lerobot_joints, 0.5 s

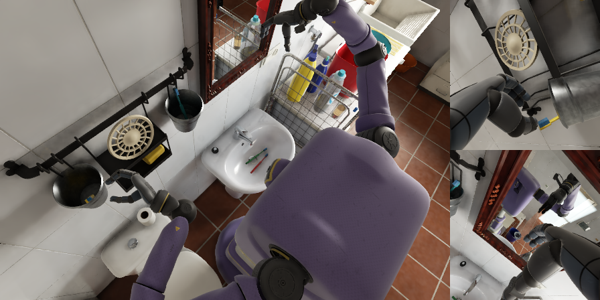R joints 110 53 -69 96 -99 98 -140, 481 -310 1615, 0 0 -100, 100 0 0, 83, tips 17 -11 104, 26 92 107, 7 92 107. L joints 91 68 -103 134 -21 -90 32, 486 380 1506, 56 83 -5, -76 49 -44, 32, tips 17 -17 105, 26 -64 106, 7 -64 106. Torso joints 684. Camera 153 354 2173, 27 -37 -89, -73 -68 7
{"right_j1.pos": 110.3, "right_j2.pos": 53.3, "right_j3.pos": -68.9, "right_j4.pos": 95.9, "right_j5.pos": -99.3, "right_j6.pos": 98.4, "right_j7.pos": -139.9, "right_grip.pos": 100, "right_thumb_x.pos": 16.7, "right_thumb_y.pos": -10.8, "right_thumb_z.pos": 104.2, "right_index_x.pos": 26.3, "right_index_y.pos": 91.7, "right_index_z.pos": 106.6, "right_middle_x.pos": 7.2, "right_middle_y.pos": 91.7, "right_middle_z.pos": 106.6, "left_j1.pos": 91.4, "left_j2.pos": 68.4, "left_j3.pos": -102.7, "left_j4.pos": 133.7, "left_j5.pos": -21.1, "left_j6.pos": -90.1, "left_j7.pos": 31.6, "left_grip.pos": 38, "left_thumb_x.pos": 16.8, "left_thumb_y.pos": -17.0, "left_thumb_z.pos": 105.2, "left_index_x.pos": 26.3, "left_index_y.pos": -64.3, "left_index_z.pos": 106.2, "left_middle_x.pos": 7.2, "left_middle_y.pos": -64.3, "left_middle_z.pos": 106.2, "t1.pos": 684.2}

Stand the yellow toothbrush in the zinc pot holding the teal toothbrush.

{"right_j1.pos": 110.3, "right_j2.pos": 53.3, "right_j3.pos": -68.9, "right_j4.pos": 95.9, "right_j5.pos": -99.3, "right_j6.pos": 98.4, "right_j7.pos": -139.9, "right_grip.pos": 100, "right_thumb_x.pos": 16.7, "right_thumb_y.pos": -10.8, "right_thumb_z.pos": 104.2, "right_index_x.pos": 26.3, "right_index_y.pos": 91.7, "right_index_z.pos": 106.6, "right_middle_x.pos": 7.2, "right_middle_y.pos": 91.7, "right_middle_z.pos": 106.6, "left_j1.pos": 88.3, "left_j2.pos": 64.4, "left_j3.pos": -105.5, "left_j4.pos": 131.5, "left_j5.pos": -31.1, "left_j6.pos": -99.6, "left_j7.pos": 27.7, "left_grip.pos": 39, "left_thumb_x.pos": 16.9, "left_thumb_y.pos": -16.9, "left_thumb_z.pos": 105.2, "left_index_x.pos": 26.3, "left_index_y.pos": -64.4, "left_index_z.pos": 106.1, "left_middle_x.pos": 7.2, "left_middle_y.pos": -64.4, "left_middle_z.pos": 106.1, "t1.pos": 684.3}
